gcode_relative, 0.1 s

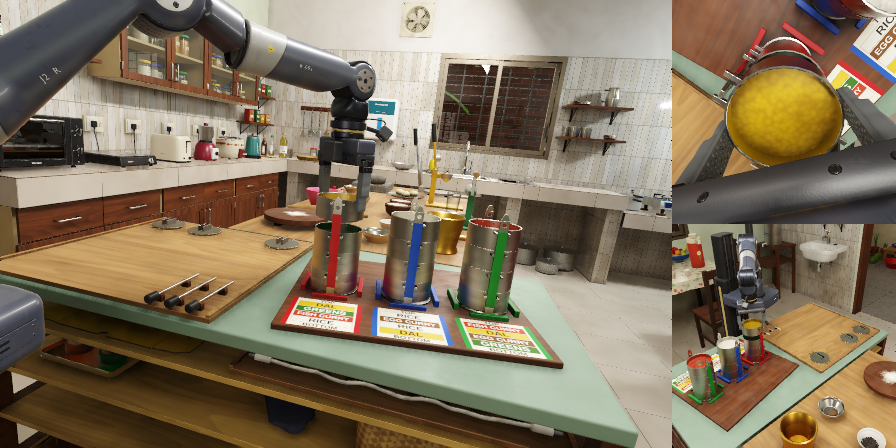R 453 -479 195, 0 0 -100, -69 -72 0, 95. Base. Camera -318 -499 316, 98 3 -22, 5 -99 9

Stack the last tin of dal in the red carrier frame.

G91 G1 X0.5 Y0.6 Z-5.1 A0.0 B0.0 C0.0 S84.0
